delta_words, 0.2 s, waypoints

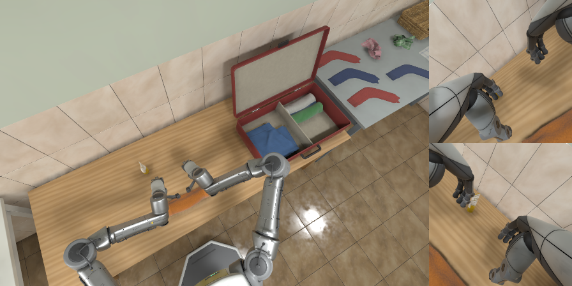R -127 1245 351, -1 100 0, -62 0 79, 68, tips 12 9 134, 25 93 135, 6 93 135, -11 94 131. L -270 1246 265, 0 100 1, 41 1 -91, 68, tips 12 -9 134, 24 -93 135, 7 -93 135, -12 -93 131. Base. Camera 1459, 1 92 40, 100 -1 0

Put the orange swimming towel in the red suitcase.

R right 4 down 6 near 7 open 5t499496500i500504500m500504500r500504500 L right 3 down 6 near 6 open 5t499504500i500496500m500496500r500496500 B500500500
